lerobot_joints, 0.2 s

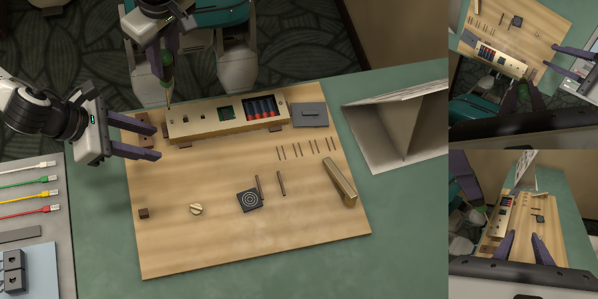R joints 90 62 -87 99 -52 67 -60, 465 -157 980, 0 71 -71, 100 0 0, 46. L joints 129 -6 -99 81 -50 85 117, 349 -105 1068, 0 -1 -100, 57 -82 1, 29. Torso joints 321. Base. Camera 957 -140 1904, -43 12 -89, 21 98 3
{"right_j1.pos": 90.0, "right_j2.pos": 61.7, "right_j3.pos": -87.0, "right_j4.pos": 98.8, "right_j5.pos": -51.7, "right_j6.pos": 67.2, "right_j7.pos": -59.8, "right_grip.pos": 36, "left_j1.pos": 129.0, "left_j2.pos": -5.5, "left_j3.pos": -98.7, "left_j4.pos": 80.9, "left_j5.pos": -49.7, "left_j6.pos": 85.2, "left_j7.pos": 116.7, "left_grip.pos": 22, "t1.pos": 321.4, "forward.pos": 0.0, "left.pos": 0.0, "turn_left.pos": 0.0}

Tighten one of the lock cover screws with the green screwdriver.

{"right_j1.pos": 90.0, "right_j2.pos": 61.7, "right_j3.pos": -87.0, "right_j4.pos": 98.8, "right_j5.pos": -51.7, "right_j6.pos": 67.2, "right_j7.pos": -59.8, "right_grip.pos": 36, "left_j1.pos": 128.3, "left_j2.pos": -5.8, "left_j3.pos": -99.6, "left_j4.pos": 82.0, "left_j5.pos": -50.5, "left_j6.pos": 84.0, "left_j7.pos": 117.4, "left_grip.pos": 14, "t1.pos": 321.3, "forward.pos": 0.0, "left.pos": 0.0, "turn_left.pos": 0.0}
